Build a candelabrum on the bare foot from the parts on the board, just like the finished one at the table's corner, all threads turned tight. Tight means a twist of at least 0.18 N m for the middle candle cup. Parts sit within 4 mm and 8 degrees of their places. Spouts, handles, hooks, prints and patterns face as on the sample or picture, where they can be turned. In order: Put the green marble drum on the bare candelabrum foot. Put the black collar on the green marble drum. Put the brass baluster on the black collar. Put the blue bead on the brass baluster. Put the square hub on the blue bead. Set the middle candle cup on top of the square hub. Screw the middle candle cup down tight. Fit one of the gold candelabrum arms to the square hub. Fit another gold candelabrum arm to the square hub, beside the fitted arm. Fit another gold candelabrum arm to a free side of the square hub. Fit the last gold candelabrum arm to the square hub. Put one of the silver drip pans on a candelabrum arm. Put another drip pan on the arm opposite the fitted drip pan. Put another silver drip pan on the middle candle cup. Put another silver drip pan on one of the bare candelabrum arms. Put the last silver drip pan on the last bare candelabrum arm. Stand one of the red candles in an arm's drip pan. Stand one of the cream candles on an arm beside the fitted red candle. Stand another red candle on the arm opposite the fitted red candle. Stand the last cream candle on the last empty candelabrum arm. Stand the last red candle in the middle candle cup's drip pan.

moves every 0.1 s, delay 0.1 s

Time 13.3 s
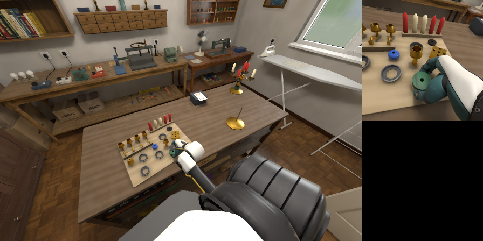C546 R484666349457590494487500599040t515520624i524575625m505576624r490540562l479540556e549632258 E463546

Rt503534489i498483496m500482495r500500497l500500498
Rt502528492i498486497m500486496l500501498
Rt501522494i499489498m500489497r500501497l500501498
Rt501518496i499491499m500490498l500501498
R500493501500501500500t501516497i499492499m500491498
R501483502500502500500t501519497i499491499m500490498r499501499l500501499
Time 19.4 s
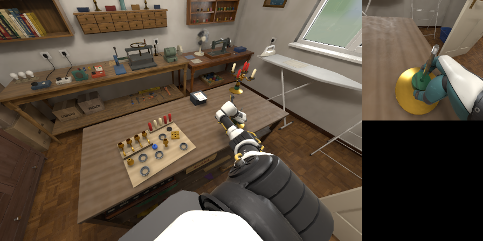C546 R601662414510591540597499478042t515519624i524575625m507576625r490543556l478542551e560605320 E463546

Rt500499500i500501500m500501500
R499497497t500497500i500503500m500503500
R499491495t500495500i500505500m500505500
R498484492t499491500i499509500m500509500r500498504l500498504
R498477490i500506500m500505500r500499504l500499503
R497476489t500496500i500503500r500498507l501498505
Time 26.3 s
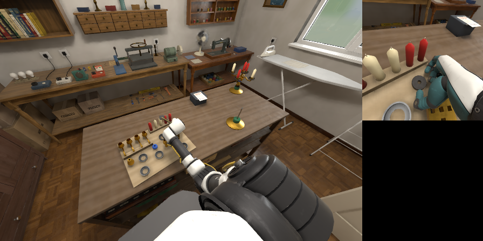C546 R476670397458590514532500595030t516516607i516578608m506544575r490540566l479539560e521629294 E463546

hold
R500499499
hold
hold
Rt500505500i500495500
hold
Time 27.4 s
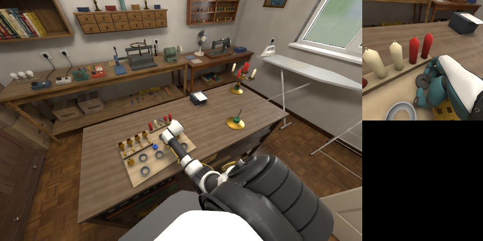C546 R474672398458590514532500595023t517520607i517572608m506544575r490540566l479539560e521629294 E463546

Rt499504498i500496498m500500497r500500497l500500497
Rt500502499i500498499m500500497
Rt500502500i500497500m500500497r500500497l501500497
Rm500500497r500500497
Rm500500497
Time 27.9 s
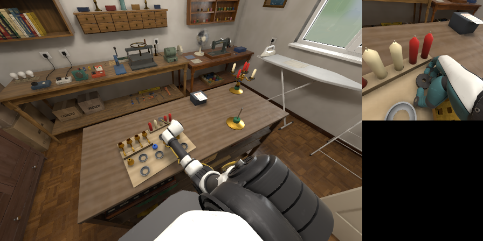C546 R474672398458590514532500595022t516521606i517572608m506544570r490540561l479539555e521629294 E463546

Rm500500497r500501498l500501499
R500497499
R500493499
R500488499
R500485499
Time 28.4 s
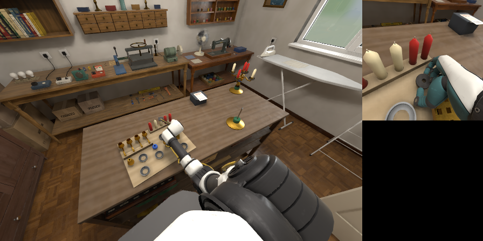C546 R474670397458590514532500595022t516521607i517572608m506544567r490541560l479540554e521629294 E463546

R500485499
R500489499
hold
hold
hold
R516493501500508500500
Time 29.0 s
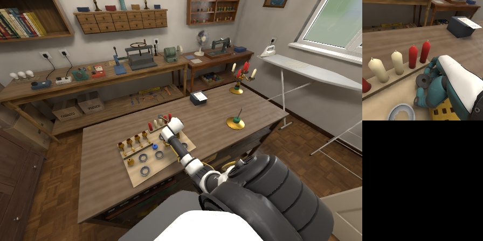C546 R475666398458590514532500595022t516521607i517572608m506544567r490541560l479540554e521629294 E463546

R533487503500516500500
R550481505500523500500
R556477505500525501500r500501500
R561474506500526501500r500501499l500500499
R560472506500526501500t500503499i501496498m500500499
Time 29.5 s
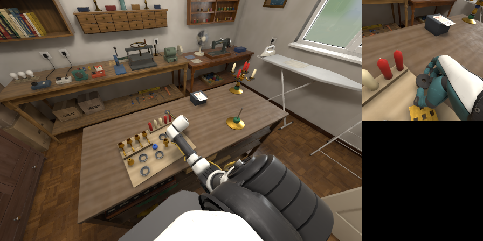C546 R495659400464589526560501580022t516521607i517572608m506544567r490541560l479540554e534629296 E463546

R559471506500525500500i501495498l500501499
R559471507501524500500t500504499m500501498r500501498l500501499
R560471507501523500500t500505499i500494499m500501498l500501498
R560471507500523501500i501494498m500501498r500501498
R559470507500522501500t500506498m500500498
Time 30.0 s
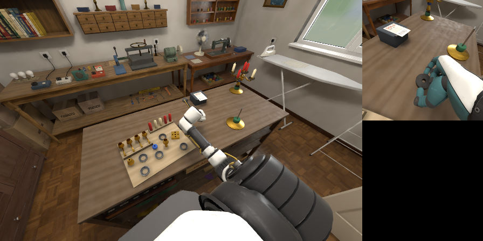C546 R525645405476589540587501549022t516521607i517571608m506545565r490542557l478541552e552621304 E463546

R559472507500521500500i501494498
R560474507500520500500t501505499i501495499r499501499
R560476507500519500500i501494498
R562478507501518500500t500503499i500496499
R562482508501518501500t500502499i500497499m500500501r500499501
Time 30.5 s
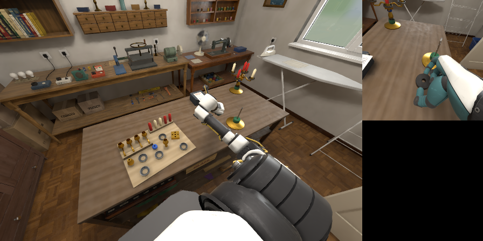C546 R556633409490588546599503516022t517521607i517571607m506545563r490543556l478541551e573604311 E463546

R564486508501517501500m500500502r500499502l501500501
R564490508501516500500m500499503l501499502
R563495507501515500500i501496499m500500502
R560499507501514500500t500503499i501495499m501500500l501500500
R550502506501511500500t500504499i501494498m500501498r500500499l500501499
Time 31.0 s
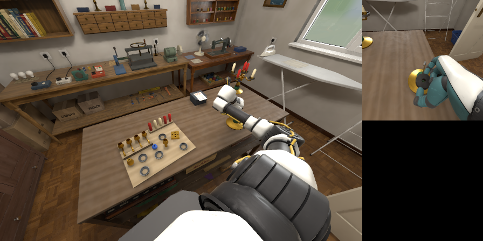C546 R588629413503587549599504488022t517521607i517572608m506544566r490542558l479541553e585586315 E463546

R537504504500508500500r500501498
R519503501t500505499i501493498m500500498l500501499
R506500499i501494498l500500499
Rt499503499i500496499
R499498498t499502499i500497499m500500501r500499501l501499501
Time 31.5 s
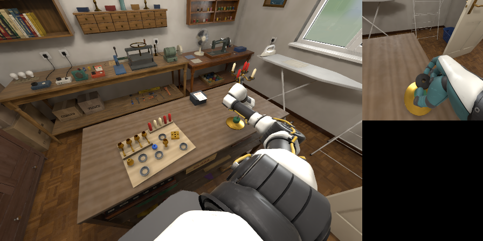C546 R602630415507587548598504478022t517521607i517571607m507545563r490543557l478542551e583586316 E463546

Rm500500502
Rm500500503r500499502l501499502
hold
R498502498501500499500
R498506497501500498500
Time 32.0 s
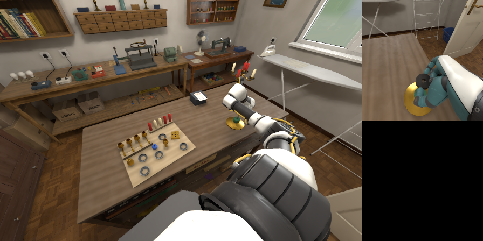C546 R602631415507587549598504478022t517521607i517571608m507545566r490542559l479540553e583587316 E463546

R498509497
R499507498
hold
R499500498
hold
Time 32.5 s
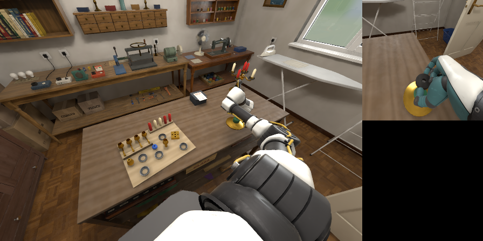C546 R602635415508587549598503478022t517521607i517572608m507545566r490542559l479540553e581590315 E463546

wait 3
R499497499
hold
hold
R499498498
hold
hold
R499512498
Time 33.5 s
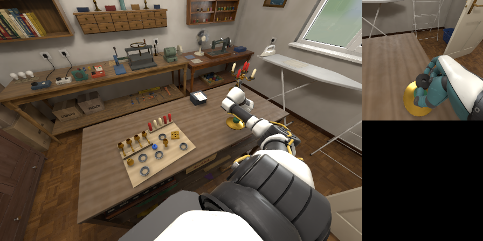C546 R601634415508587549598503478022t517521607i517572608m507545566r490542559l479540553e582590315 E463546

R499526499
R499537498m500499501
R499537499t500503499i501496499m500499500
R499538498t500502499m500500499
R499535499m500500499
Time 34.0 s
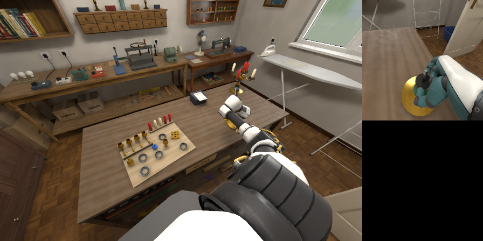C546 R602651415508587549598503478022t516521607i517571608m507544566r490542559l479540553e572601315 E463546

R499527498
R498518499500501500500i500497499
R499508499m500500501
hold
hold
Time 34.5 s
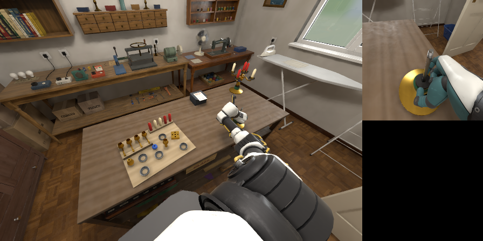C546 R602661415509587549597503478021t517521607i517571607m507544567r490542559l479540553e565605317 E463546

hold
Rt500501500i500498500
Rt499500500i500499500
Rt500498500i500502500
Rt498496500i499504500
Rt498496500i499504500
Rt500497500
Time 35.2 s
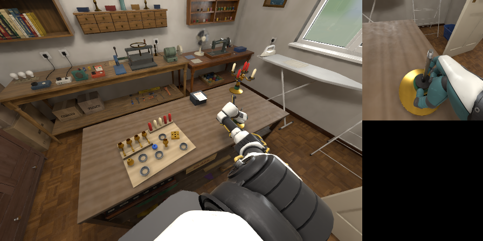C546 R602660415509587549597503478027t515518607i516574607m507544567r490542559l479540553e565605317 E463546

Rt501499500i500503500
hold
Ri500501500m500500503r500500502l500500502
R499497498m500499505r500499505
R499492495m500500505
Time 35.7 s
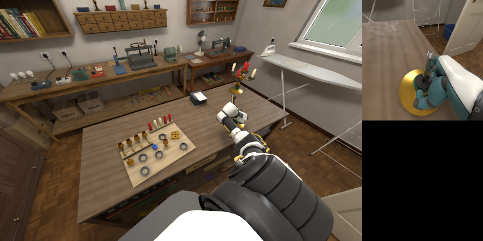C546 R602661415509587549597503477029t516517607i516577607m507544569r490542561l478540555e565605316 E463546

R498482490m500500504r500498503l500500502
R498480489r500500502
R498487492m500500502r500500502l500500502
Rr500500502
Rl500500502
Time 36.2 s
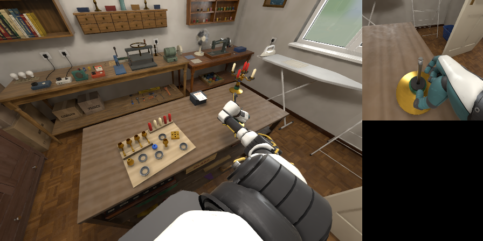C546 R601655412509587549597503478029t516517607i516577607m507544574r490540565l478540557e573602313 E463546

hold
hold
Rl501499501
Rt500500501i500501502m499500501
Rt501496508i500507511m499501512
Rt502487515i502518517m498509532
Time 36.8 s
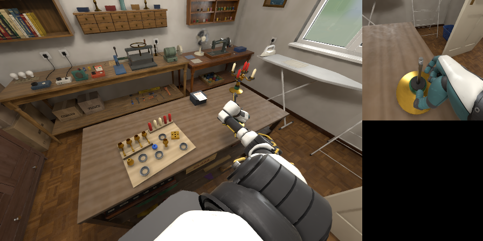C546 R601655412509587549597503478031t516516609i516580612m506543578r490540566l479539560e573602313 E463546

Rt499477515i504524513m499537546
Rt498478508i507518505m501559536
Rt500486501i506508500m502545517
Rt499493499i504503500m502528502
Rm500511500
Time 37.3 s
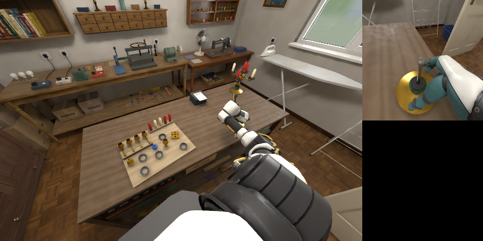C546 R601655412509587549597503478096t516490624i523605624m506600625r490540566l479539560e573602313 E463546

hold
hold
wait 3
R499498497t500502501i500499501m500499500
R494497488500497499500t500517502i500488501m500488500
R487497477500493499500t500516501
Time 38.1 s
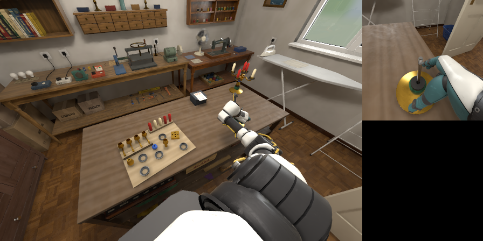C546 R600655410508587549598503479095t515491624i524600626m506603626r490540566l479539560e575602311 E463546

R476498469500489500500t500512501i500489500m500489500
R466498469499487500500t500504500i500491500m500489500
R458498478499486500500i500490499m500489499
R457499489499487500500t500500498i500490500m500488500
R462499499499490500500t500507499i500496500m500495500
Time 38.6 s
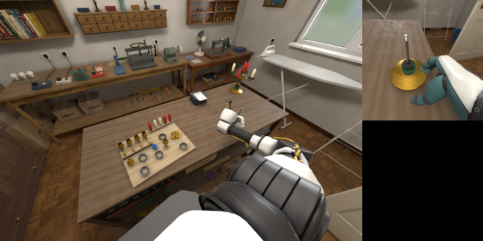C546 R584655399499587549600502499064t515504625i524582625m506583625r490540566l479539560e587596302 E463546

R472499504499493500500t500510499i500497500m500496500
R484498504t500499500
R494499501t501509500i500492500m500492499r500500499l500500499
Rt500504500i500499500m501499500r500501500l501500500
Rt501515499i499495500m500495499r500500499l500500499
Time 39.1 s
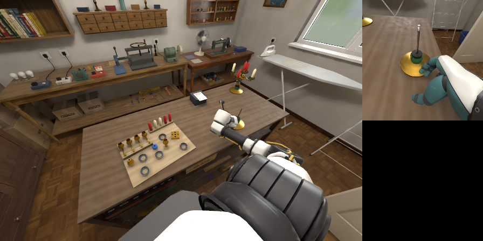C546 R576655400496588548600502505046t515515625i524576626m506576625r490540566l479539559e584602301 E463546

Rt499500500i500503500m500503500r500500501l500500501
Rt500498500
R499498500
R499499501t500498500
hold
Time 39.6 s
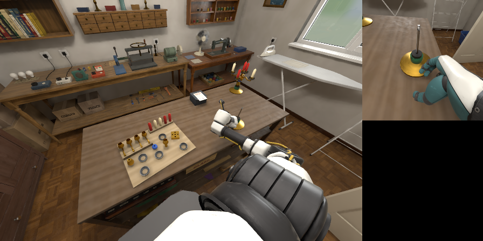C546 R576655400496587548600502505048t515515624i524578626m506579625r490540567l479539560e583602301 E463546

hold
R499498499
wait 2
B500504504
B500514517
B500529534
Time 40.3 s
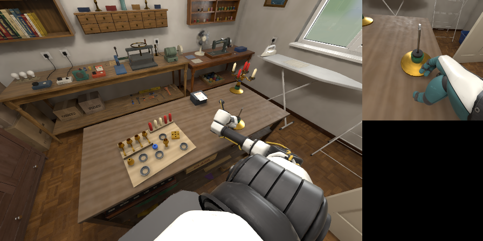C546 R576656400495588548600502505049t515515624i524578626m506579625r490540567l479539560e582602300 E463546

B500543550
B500554562
B499559569
B499559568
B499554562
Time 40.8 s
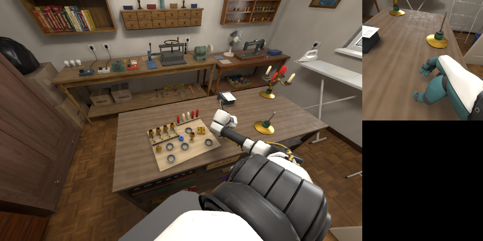C546 R576655400496587548600501505049t515515624i524578626m506579625r490540567l479539560e585602301 E463546

B500544552
B500530537
B500514518
hold
hold
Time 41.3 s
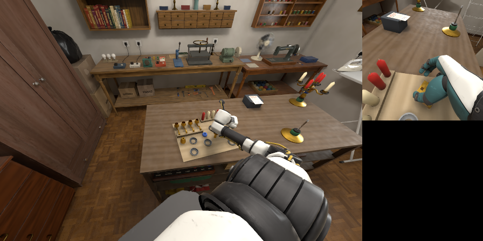C546 R578655401496587548600501505049t515515624i524578626m506579625r490540567l479539560e585602302 E463546

hold
hold
hold
R496496498
hold
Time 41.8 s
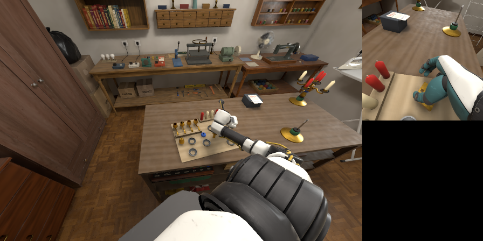C546 R576655400496587548600502505049t515515624i524578626m506579625r490540567l479539560e583602301 E463546

hold
hold
hold
R486497493500494500500
R471496486500487500500
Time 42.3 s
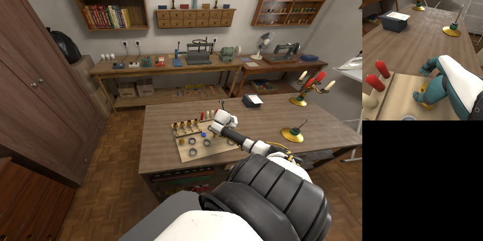C546 R575655400495587548600502508049t515515624i524578626m506579625r490540567l479539560e584602301 E463546

R458494479499481499500
R452493477499479499500
R448491476499479499500
R447490475499479500500
R447490475499480500500
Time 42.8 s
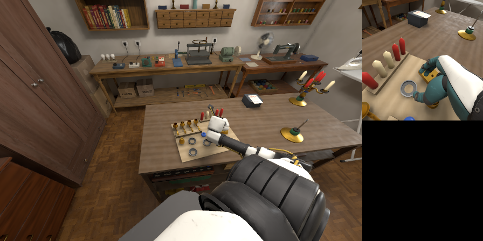C546 R551652389480588543591501541049t515515624i524578626m506579625r490540567l479539560e586603294 E463546

R447491476499481499500
R446493476499482499500
R445496476499483499500
R445500475499484499500
R446503476500486499500
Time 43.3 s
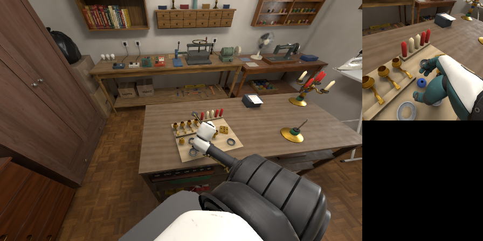C546 R524650376470589533575500566049t515515624i524578626m506579625r490540567l479539560e569622281 E463546

R449507477500488500500
R452511478499489500500
R461512482499491499500
R472511487500494499500
R485506494
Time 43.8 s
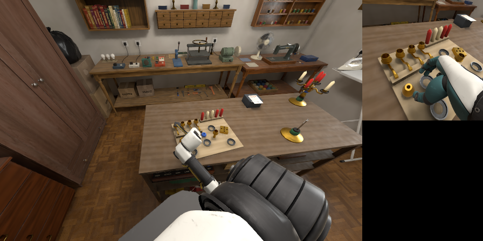C546 R504655366466590528563500578049t515515624i524578626m506579625r490540567l479539560e544633266 E463546

hold
R499499500
hold
hold
hold
R495511502
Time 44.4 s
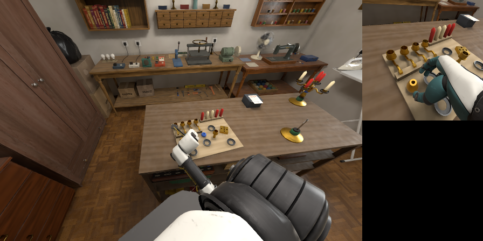C546 R502656366466590527562500578049t515515624i524578626m506579625r490540567l479539560e542634265 E463546

R491522505
R489526507
R490520506
R494511504
R497504501
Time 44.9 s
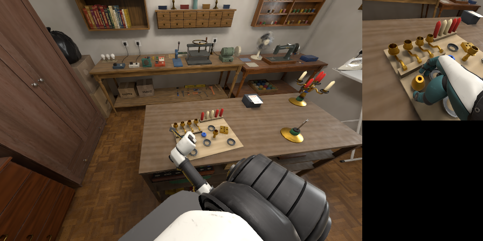C546 R499665368466590527562500578049t515515624i524578626m506579625r490540567l479539560e538634265 E463546

hold
hold
Rt500512500i500488500m500489500
hold
Rt500507500i500496500m500492500
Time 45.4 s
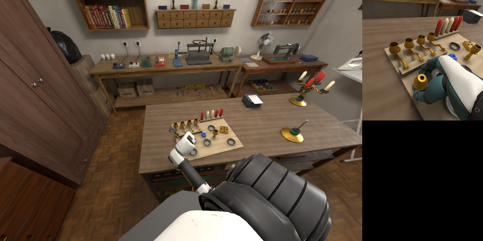C546 R499666369466590527562500578033t515522625i524570626m506571625r490540567l479539560e537634266 E463546

Rt501511497i499496498m500497498r500500498l500500499
Rt503527491i498488496m500490496r500500497l500500497
Rt504541482i498479493m499482492r500500497l501500497
Ri498479493r500500497
Rt505540482i497476492m500479491r500500497l501501498
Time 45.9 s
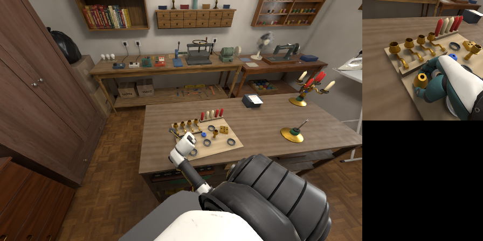C546 R499666369466590527562500578029t515527624i525570625m505570624r490540563l479539557e537634265 E463546

Rm500479492r500500497l501500498
Rr500500497l500500498
Rt505537484i497478493m499481493r500500497l500500498
Rt505534486i497480494m500483494l500500498
R500493500t504531488i497482495m501485495r500501497l500501498
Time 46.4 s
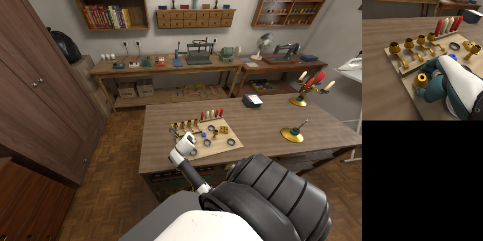C546 R499666369466590527562500578029t515526624i524569625m505569625r490540559l479540554e538634265 E463546

R501483500t504529490i497483495m501486495l500501498
R508475508500501500500t503527491i498484496m501487495
R520474519500504500500t503525492i498485496m500488496r499501499l500501499
R532476529500506500500t503524492i498486496m500489496l500501499
R537477533500507500500t503523493i498487497r500501499
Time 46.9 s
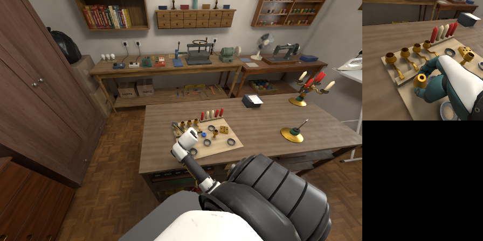C546 R506656375467590529566500575029t515525624i524569625m506569625r490541557l478542551e546632275 E463546

R539477535500507500500r500502499
R539477535500507499500t503528490i497484495m500487495
R538477534500507499500t504529490
R535479531500507500500
R531481527500506500500t504531489i498483495m499486495
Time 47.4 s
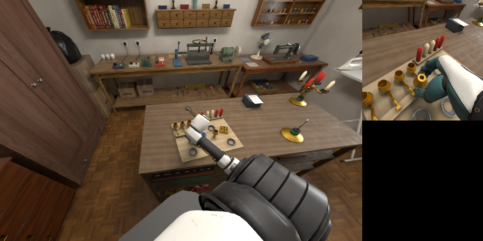C546 R525646392470590532574500567029t515525624i524569625m506569625r490543556l478542551e566620294 E463546

R524485521500504499500t504532488m499485494
R515489513501503499500
R506494505
hold
R499498499500500500500
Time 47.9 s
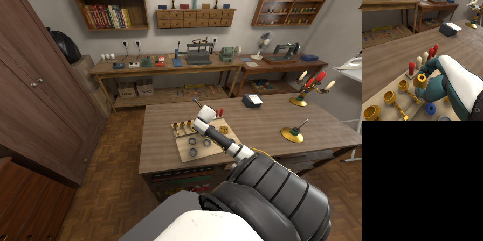C546 R533642399472590534577500564029t515525624i525569625m505569625r490543556l478542551e572613300 E463546

Rt504530489m501487495
hold
B500500499
Rt504529490i497484495 B500496492
B500488479
B500478464
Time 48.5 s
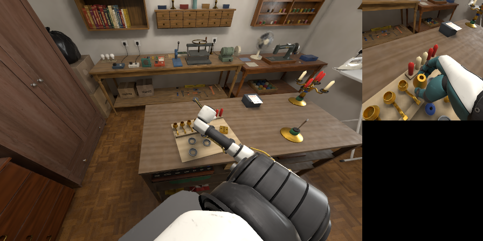C546 R533642399472590534577500564029t515525624i525569625m506569625r490543556l478542551e574613300 E463546

Rt504528490m499488495 B499470450
B498463439
B498459430
Rt504530489 B498456425
B498455423
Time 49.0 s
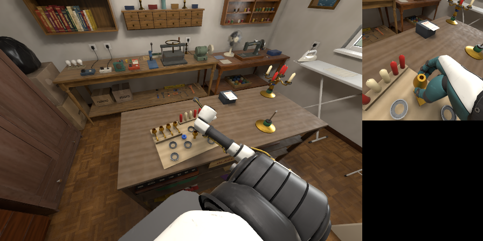C546 R533643399472590534577500564029t515525624i524569625m505569624r490543556l478542551e576613299 E463546

B497456426
B497459430
B498465439
B499471450
B500479464
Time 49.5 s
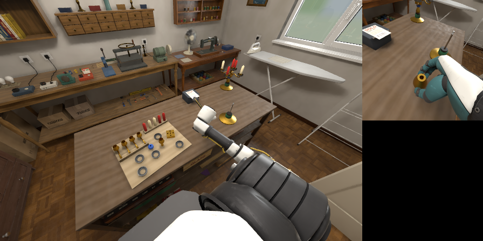C546 R532643398472590534577500564029t515525624i524569625m505569624r490543556l478542551e573613299 E463546

B500488479
hold
hold
hold
hold
